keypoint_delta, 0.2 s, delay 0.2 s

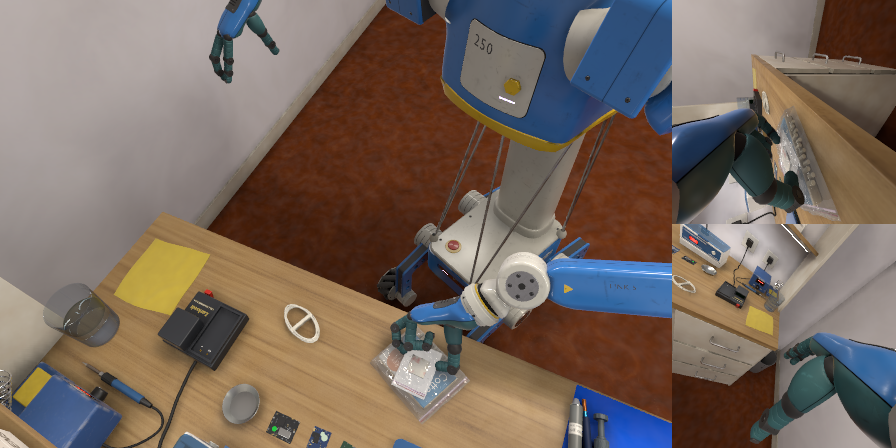R -253 523 807, 0 100 0, -80 0 -61, 96, tips 15 -12 123, 21 106 124, 4 106 125. L 28 752 253, -33 71 -62, 88 -1 -48, 31, tips 15 -16 108, 16 -79 108, 6 -45 62. Base. Camera 769, -12 80 59, 99 15 0

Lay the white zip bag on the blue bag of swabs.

R500500500 L502489505504501498496500502t500502503i499497504m500500500 B500500500
